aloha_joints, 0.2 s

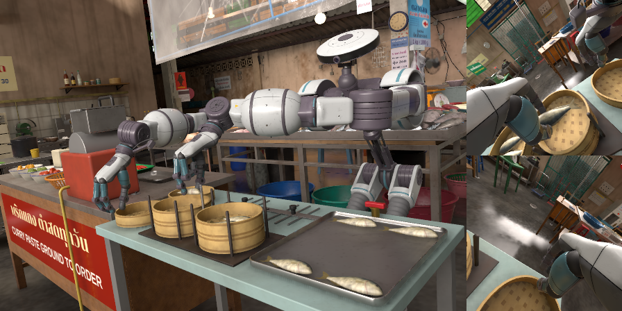R joints 124 36 -88 51 77 -55 19, 1058 -363 74, 0 1 -100, 100 0 0, 18, tips 21 39 153, 30 77 154, 6 78 154. L joints 126 12 -86 78 46 -78 67, 934 -119 128, 15 7 -99, -99 1 -15, 16, tips 22 -34 153, 23 -84 155, 9 -56 79. Torso joints 291. Base. Camera 1598 749 379, -69 -71 -15, -70 71 -11
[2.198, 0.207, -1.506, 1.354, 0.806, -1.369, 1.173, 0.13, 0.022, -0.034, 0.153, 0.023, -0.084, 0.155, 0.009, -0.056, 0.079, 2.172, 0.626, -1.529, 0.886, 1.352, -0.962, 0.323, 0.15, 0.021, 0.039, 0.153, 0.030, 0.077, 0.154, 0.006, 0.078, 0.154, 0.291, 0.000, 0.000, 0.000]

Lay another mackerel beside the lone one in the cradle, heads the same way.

[2.187, 0.204, -1.511, 1.353, 0.787, -1.362, 1.182, 0.00, 0.023, -0.045, 0.150, 0.025, -0.073, 0.152, 0.009, -0.056, 0.078, 2.172, 0.627, -1.528, 0.887, 1.352, -0.962, 0.323, 0.15, 0.021, 0.039, 0.153, 0.030, 0.077, 0.154, 0.006, 0.078, 0.154, 0.291, 0.000, 0.000, 0.000]
